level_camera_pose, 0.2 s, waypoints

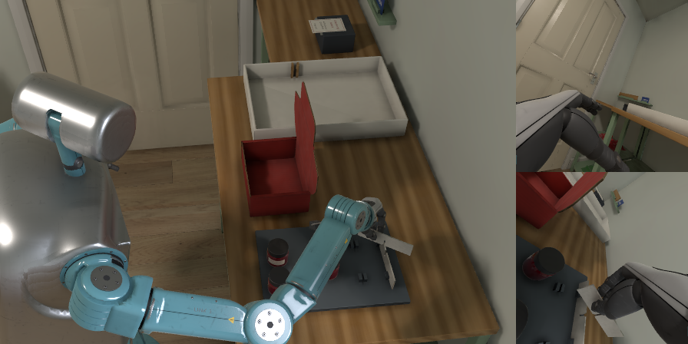R 286 1150 881, 34 94 -6, 41 -9 91, 0, tips 15 40 124, 22 53 125, 3 53 125. L -407 1301 1301, 97 21 11, 1 42 -91, 96, tips 15 12 123, 21 -106 124, 4 -106 125. Base. Camera 2049, 1 73 68, 100 -1 0
R571787470534594494541491591000t500500500i500500500m500500500 L398825575597521511501542409096t500500500i500500500m500500500 B500500500

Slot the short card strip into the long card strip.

R573790469534594503515492599000t502512495i499493497m500495498
